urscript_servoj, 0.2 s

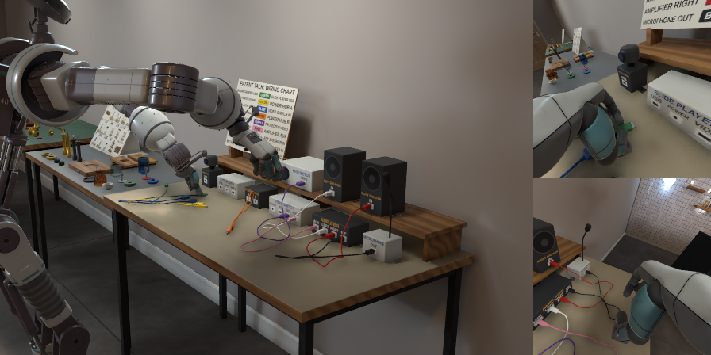R joints 128 77 -126 122 -129 94 -36, 579 -513 1037, 25 0 -97, -1 -100 0, 20, tips 24 30 133, 25 86 135, 9 54 93. L joints 97 31 -120 100 -142 83 -14, 718 160 805, 35 -13 -93, -34 -94 0, 3, tips 26 -40 134, 27 -71 135, 9 -56 79. Torso joints 524. Base. Camera -581 -2102 1571, 57 78 -26, 81 -59 0
servoj([2.2262, 1.3360, -2.1984, 2.1347, -2.2488, 1.6407, -0.6302]) # right
rq_move(212) # right
set_thumb([0.024, 0.030, 0.133]) # right
set_index([0.025, 0.086, 0.135]) # right
set_middle([0.009, 0.054, 0.093]) # right
servoj([1.6888, 0.5455, -2.0914, 1.7371, -2.4823, 1.4486, -0.2493]) # left
rq_move(249) # left
set_thumb([0.026, -0.040, 0.134]) # left
set_index([0.027, -0.071, 0.135]) # left
set_middle([0.009, -0.056, 0.079]) # left
set_torso([0.524])
set_base([0.000, 0.000, 0.0000])

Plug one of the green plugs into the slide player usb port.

set_middle([0.009, 0.054, 0.092]) # right
servoj([1.6868, 0.5438, -2.0913, 1.7340, -2.4820, 1.4490, -0.2480]) # left
rq_move(255) # left
set_thumb([0.028, -0.058, 0.125]) # left
set_index([0.030, -0.056, 0.126]) # left
set_middle([0.009, -0.055, 0.079]) # left
set_base([0.000, 0.000, 0.0001])
